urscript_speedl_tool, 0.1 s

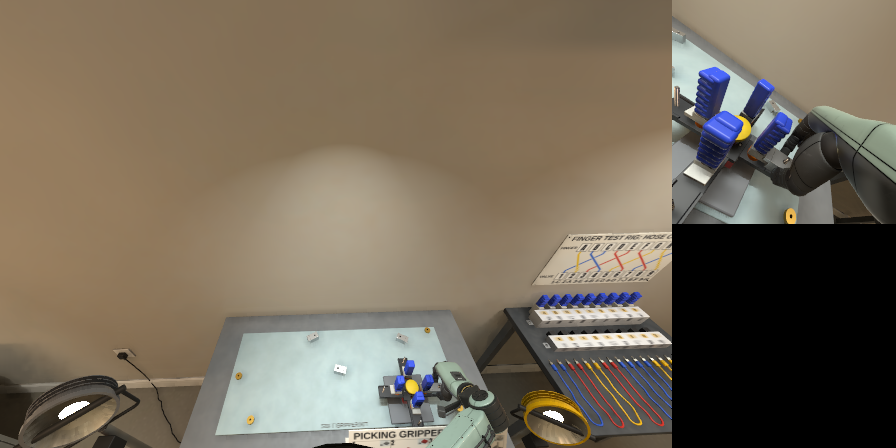R 357 961 339, -2 100 3, 0 -3 100, 10, tips 20 37 148, 21 78 150, 8 54 76, -13 51 67. Base. Camera 1070, 0 60 80, 100 0 0

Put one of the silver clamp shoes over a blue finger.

speedl(in_tool([0.000, 0.000, 0.000, 0.00, 0.00, 0.00]), a=5)
rq_move(232)
set_thumb([0.000, 0.000, 0.000])
set_index([-0.006, 0.010, 0.001])
set_middle([0.000, 0.000, 0.000])
set_ring([0.000, 0.000, 0.000])
set_base([0.000, 0.000, 0.00])
